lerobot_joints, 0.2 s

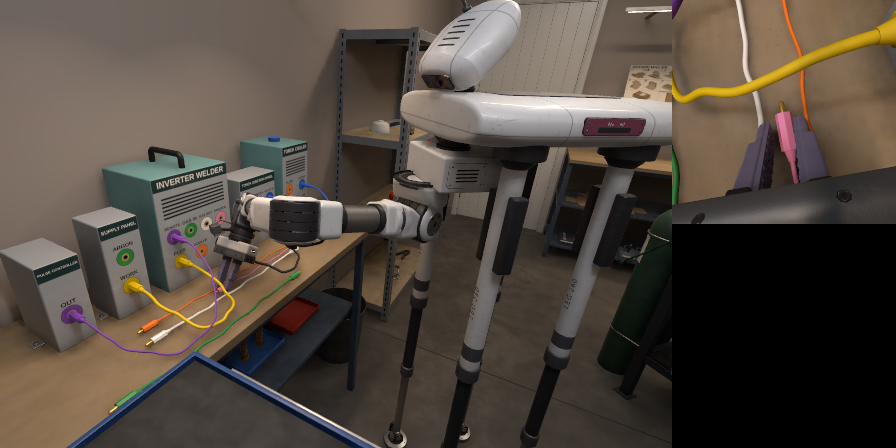R joints -32 103 102 115 109 98 -132, 730 -84 21, 37 44 -82, 76 -65 -1, 19. Torso joints 596. Base. Camera 610 783 558, -19 -90 -39, -98 19 3
{"j1.pos": -31.6, "j2.pos": 102.8, "j3.pos": 101.8, "j4.pos": 114.8, "j5.pos": 108.7, "j6.pos": 97.8, "j7.pos": -131.7, "grip.pos": 18, "t1.pos": 595.7, "forward.pos": 0.0, "left.pos": 0.0, "turn_left.pos": 0.0}

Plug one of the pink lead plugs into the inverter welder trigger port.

{"j1.pos": -31.7, "j2.pos": 102.8, "j3.pos": 101.8, "j4.pos": 114.8, "j5.pos": 108.8, "j6.pos": 97.7, "j7.pos": -131.7, "grip.pos": 18, "t1.pos": 595.7, "forward.pos": 0.1, "left.pos": -0.1, "turn_left.pos": 0.0}
